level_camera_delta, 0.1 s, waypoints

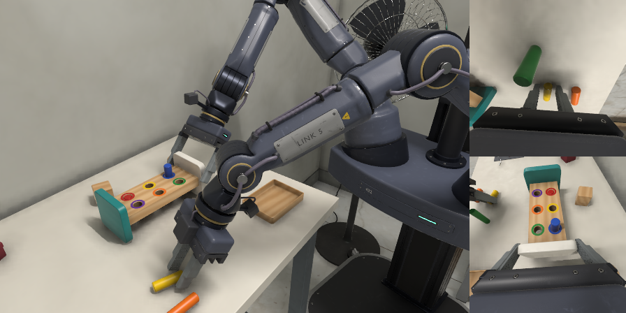R -118 433 688, -45 74 -49, -73 0 68, 110. L -105 476 415, -47 86 -18, 49 9 -86, 32. Camera 494, -1 50 86, 100 2 0

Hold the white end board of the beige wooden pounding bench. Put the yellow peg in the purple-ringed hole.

R500499500500500500462 L500499500500499500468
